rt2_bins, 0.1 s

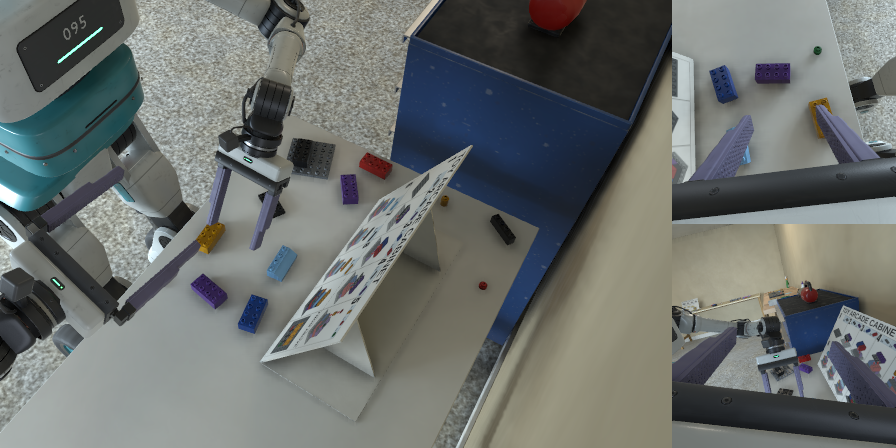R 456 -198 1127, 11 99 -7, 92 -13 -37, 128. L 424 -14 836, -3 -51 -86, -100 4 1, 87. Base. Camera 893 -520 1824, -26 51 -82, 86 50 4

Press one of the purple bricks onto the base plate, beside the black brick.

0 128 128 128 128 128 128 0 129 112 126 129 127 121 82 128 128 128
